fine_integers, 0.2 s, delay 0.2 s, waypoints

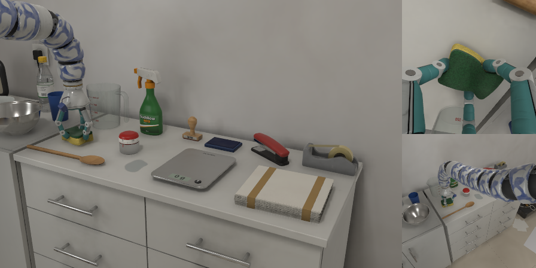R 811 -57 32, 0 0 -100, 17 99 0, 54, tips 0 -39 147, 29 16 147, -29 16 147. Camera -200 -1041 541, 83 43 -35, 47 -88 1
81150,-5750,3217,2698,31294,44,5419,0,-3924,14660,2855,1629,14707,-2886,1637,14701

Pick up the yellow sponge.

79416,-8691,7459,2806,31291,-63,3919,0,-3260,14560,1873,1069,14416,-1933,1086,14434
